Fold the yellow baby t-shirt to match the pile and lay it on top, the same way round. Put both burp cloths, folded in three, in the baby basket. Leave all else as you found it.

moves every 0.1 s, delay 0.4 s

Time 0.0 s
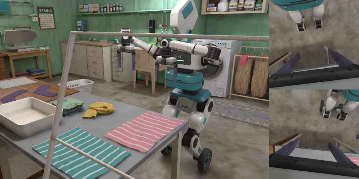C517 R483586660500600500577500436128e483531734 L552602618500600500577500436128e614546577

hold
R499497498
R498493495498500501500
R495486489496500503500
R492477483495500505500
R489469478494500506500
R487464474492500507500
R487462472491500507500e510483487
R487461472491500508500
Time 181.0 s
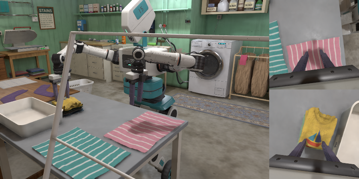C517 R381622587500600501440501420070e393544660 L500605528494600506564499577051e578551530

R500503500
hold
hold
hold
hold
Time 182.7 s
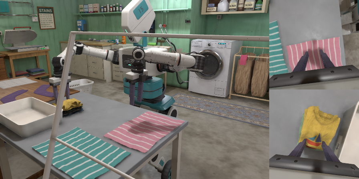C517 R381625587500600501440501420070e393545660 L500605528494600506564499577051e578551530

R501479499499499500497
R501479499
R502481499500500500492
R505484497
R509485494500500500494
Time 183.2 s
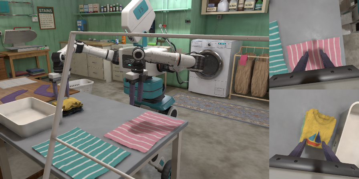C517 R381616587500600500440500420070e394542661 L500605528494600506564499577051e578551530

R513486492
R516487490500500500495
R518489489e508489489
R516492490e507491490
R512495492
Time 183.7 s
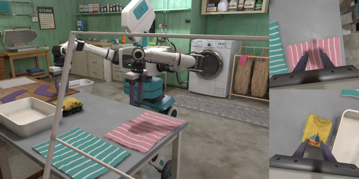C517 R385606585500600500440500420056e396538660 L500605528494600506564499577051e578551530

R507497495
R504499498
hold
R500500500
hold
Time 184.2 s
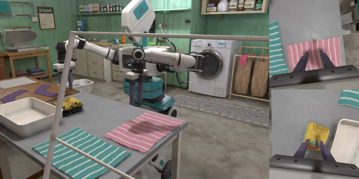C517 R393602580500600500440500420051e398535655 L500605528494600506564499577051e578551530

hold
R501501499
R502501497
R504502494
R506503492
R507504490
R507505489
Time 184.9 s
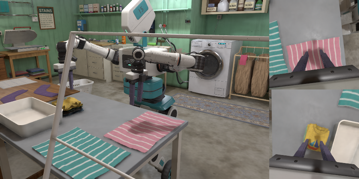C517 R393602579500600500440500420051e399535655 L500605528494600506564499577051e578551530

R507507489
R506507490500500500503
R505507492
R505508493
R504508494
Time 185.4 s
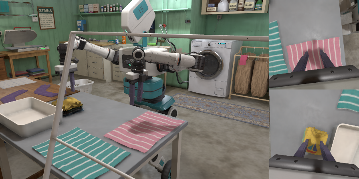C517 R397605574500600500440500420051e400536649 L500605528494600506564499577051e578551530

R503508495
R502508496
R501509497500501500500
R500512499
R499514499
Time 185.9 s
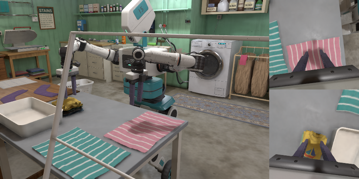C517 R400609570500600500440500420054e401538645 L500605528494600506564499577051e578551530

R499514499
R500514499
R501513500
R500511500
R501508501
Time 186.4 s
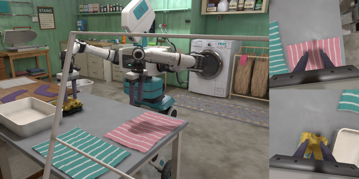C517 R400616569500600500440500420054e401541644 L500605528494600506564499577051e578551530

R503505504
R505503506
R506502506
R504505504
R501508502
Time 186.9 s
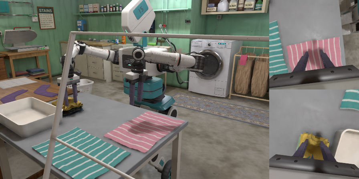C517 R400621570500600500440500420054e400543644 L500605528494600506564499577051e578551530

R500507501e501499498
R500505500e501499498
hold
hold
hold
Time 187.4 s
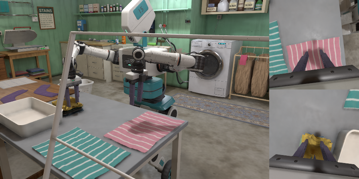C517 R402624572500600500440500420054e399543646 L500605528494600506564499577051e578551530

hold
R500497500
R500493500
R500485500
R500479500500499500503
R500474500
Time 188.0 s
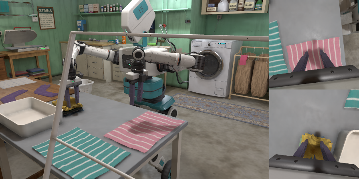C517 R402624572500600500440500420054e399543646 L500605528494600506564499577051e578551530

R501471500500500500517
R501470502
R501471506500500500514
R500471509
R501472512500500500511
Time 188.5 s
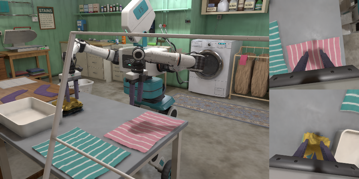C517 R402612572500600500440500420072e400538647 L500605528494600506564499577051e578551530

R501475513e503486512
R500479512501500500503
R500486509
R500492506500500500500
R500496503
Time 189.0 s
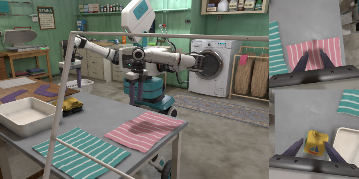C517 R403596577500600499440499420097e401531653 L500605528494600506564499577051e578552530

hold
R500500500
hold
B500500501
B500500510
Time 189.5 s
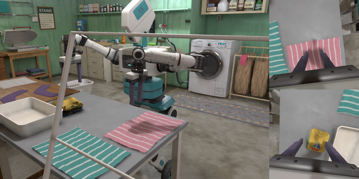C517 R403592580500600500440500420100e402529655 L500605528494600506564499577051e578552530

B500500526
R501500499 B500500542
R502500498 L502500499 B500500554
B500500561
B500500562
B500500556
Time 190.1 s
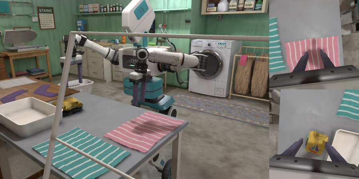C517 R410592569500600500448500415100e402529647 L512605527493600505556499583051e586552534

B500500545
B500500529
R499500501 L499500501 B500500512
R498500501 L498500500
hold
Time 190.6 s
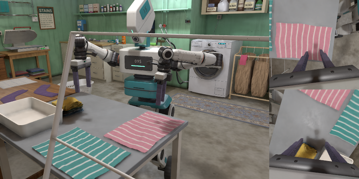C517 R428592549500600500466500406100e406529621 L536605528492600504539500592051e610552552

hold
hold
R505501500 L502500500
R512502501500501499492 L503500501500501500497
R523503502499503499500 L506501501499502499500
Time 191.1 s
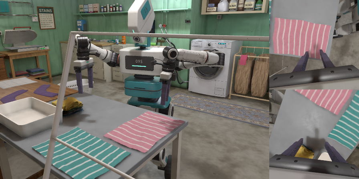C517 R430592548500600500468500405100e406529619 L538605528492600504537499593051e612552553

R533505503499504498484 L509502501499503499500
R541507503499504497500 L512503502499503499500
R545510504499504497478 L514505502499503498497
R545512505499505497500e511495492 L513506502499504498500
R545513505499505497492 L513507502500504498500
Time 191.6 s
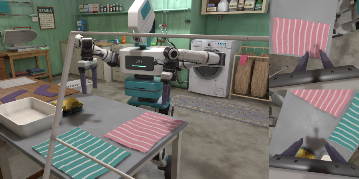C517 R440593548502600499464500407097e407529618 L541605528493600503540500592048e614552554

R545513506498504497500 L512508502500504498500
R545514506498504497491 L512509502499504499496
R544514506499505497500 L511509503499504499500
R543515507499505497492 L511509503499503498500
R542516507498505497500e518496489 L511510503499503498500
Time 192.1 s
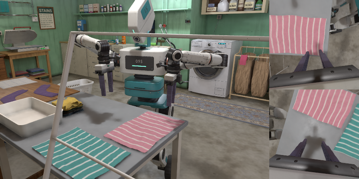C517 R465600552506600496456499410067e414527613 L548609530497600502546500589045e618554557

R542517508498505496494e520496489 L511510503499504498496
R543517509499504497500 L511511503499504499500
R544518510499504498495 L511512503500504500500
R546520511499504498500 L511513504501504500500
R545522512499504498494 L510515504500504500495
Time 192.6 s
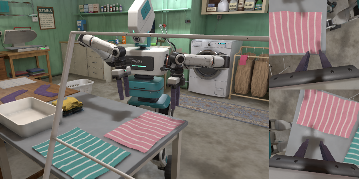C517 R489609556511599493447499415044e424525606 L554614531500600500553500585037e623557561

R539524510499504498500 L508518503500504500500
R532526508499504499500 L506521502500504500500
R522528505 L503524501
R513528502500501499500e516508492 L502525501500501500500
R505522500 L500521500500501500500
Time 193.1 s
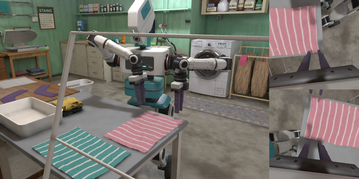C517 R513621562513599490441500419033e441525598 L560622533500600500559500581032e628561565

R502514500 L500514500
R501506500 L500507500
hold
hold
hold
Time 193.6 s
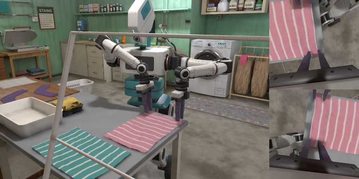C517 R520634564513599490439500421033e450529594 L561634534500600500562500579032e629564566

R499501499 L499500499
R498502499 L498501498
R498502498 L497502497
R498502499 L497502497
R499502499
L500501500
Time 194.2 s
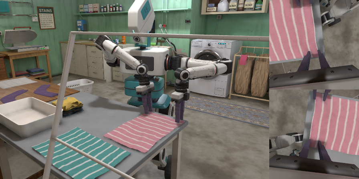C517 R520634563514599490439500421033e450530594 L561635533500600500561500579032e629564565

R500500500499500499500
hold
R500499500500500500500
hold
hold
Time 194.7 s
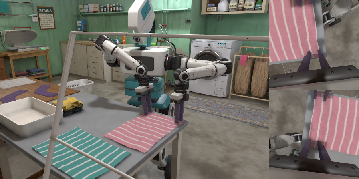C517 R519635563514598489439500421033e449530594 L560635533500600500561500579032e628565565

hold
R500502500 L500501500
R500504500 L500503500
R500505500 L500504500
R500504500 L500503500
R500505500500500500497 L500503500
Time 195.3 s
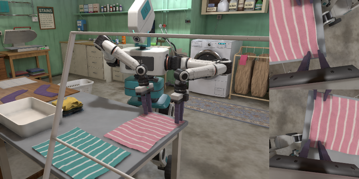C517 R519635563514598489439500421033e450530594 L560635533500600500561500579032e628565565

R500504500500500500490 L500504500500500500490
R500504499 L500505499500500500490
R499503499501500500492 L499504499500500500490
hold
R498503499500500500493 L499504498500500500490
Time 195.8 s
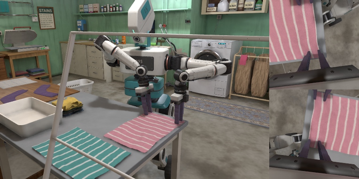C517 R519636563514598489439500421024e450530593 L560636533500600500561500579032e628565564

L499503498500500500490
R498504499500500500495 L499503498500500500490
L499503498500500500490
R498503499 L499504498500500500493
L500504499500500500493
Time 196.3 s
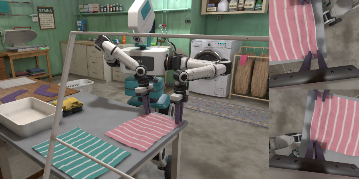C517 R519636563515598489439500421008e449531593 L559636532500600500561500579023e627565564

R498504499 L500504499500500500495
R498504500 L500504499500500501495
L500504499500500501495
L500504499500500500495
L501504499500500500495
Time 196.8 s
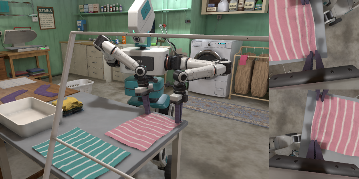C517 R519636562515598488439500421003e449531593 L559636532501600500561500579011e627565563

L501504499500500500495
hold
hold
hold
hold
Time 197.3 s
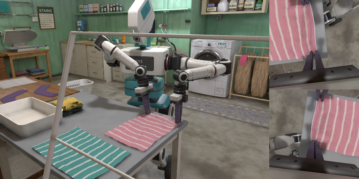C517 R519636562515598488439500421003e449531593 L559636532500600499561500579009e627565564

R498501500501500501500 L500501499501500500500
R497497499502501501500 L500497498501500499500
R497490498503501500500 L498489497502500498500
R497484497503500499500 L496483496502500498500
R498489497 L498489497
L500497499501500500500
R500500500
hold
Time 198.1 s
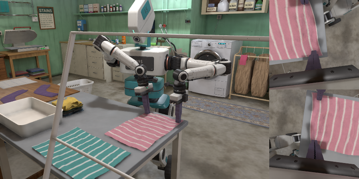C517 R518633561515599491438502421003e446531594 L558633531502600502561498579000e625564561

R500500500 L500500500500500500540
L500500500500500500540
L500500500500500500540
L500500500500500500540
L500500500500500500533
hold
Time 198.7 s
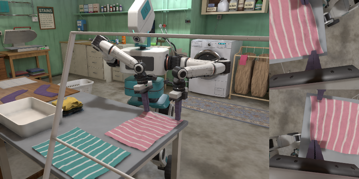C517 R517631561515599492438503421003e446531594 L558631530502600503561496579000e624563561

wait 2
L500501500
L500502501501500502500
L500505502502500505500
L500507503503500507500
L499507504503500508500
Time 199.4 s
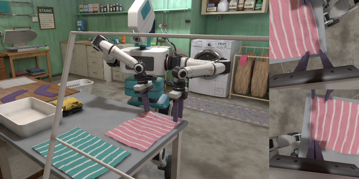C517 R517631561515599492438503421003e446531594 L558631530502600503561496579046e624563561

L499506503503500506500
L500504502502500504500
hold
hold
hold
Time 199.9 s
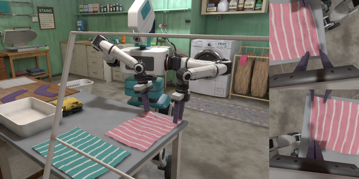C517 R517631561515599492438503421003e446531594 L558634532490599508562500579046e629565565

L500501500
L500502500
L500503500
L500504500
L500504500
L500504500500500500491
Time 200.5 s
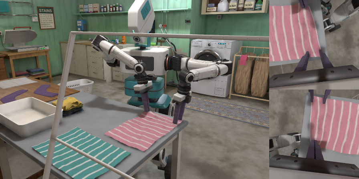C517 R517631561515599492438503421003e446531594 L558635532489599508562500579046e629566566

hold
L499504499500500500490
hold
L499504499500500500490
L499503499500500500490
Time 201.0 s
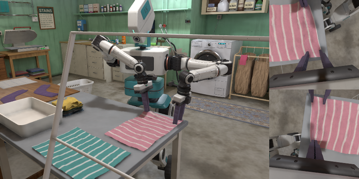C517 R517631561515599492438503421003e446531594 L558636532489599508562500579046e629566566

L499503499500500500490
L499504499500500500490
L499504499500500500490
L499504499
L499504499501500501495
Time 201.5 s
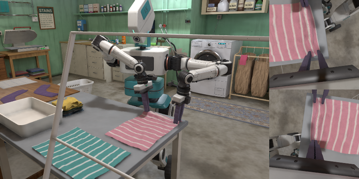C517 R517631561515599492438503421003e446531594 L557636531489599508562500579020e629566565

L499504499501500501495
L500504499
hold
hold
hold
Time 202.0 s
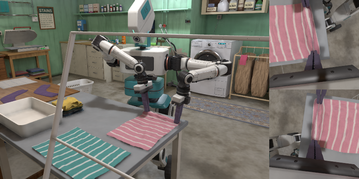C517 R517631561515599492438503421003e446531594 L557636531489599508562500579003e628566565

R500498499 L500502499500500499500
R499495499501500499500 L499498499501500499500
R498491497502500498500 L498492498502499498500
R496488496503500498500 L497486496502499498500
R494486493503500498500 L495483493503500498500
R492486491503500497500 L493483491503500497500
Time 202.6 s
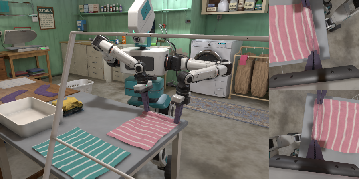C517 R517630561516599493438504421003e445531594 L556636531490599509562499579003e627566564

R489488487503500497500 L490485488503500497500
R488490485503500498500 L488487486503500497500
R487493484503500498500 L488490485503500497500
R487496484502500498500 L488493485502500498500
R486497483502500498500 L487495485502500498500
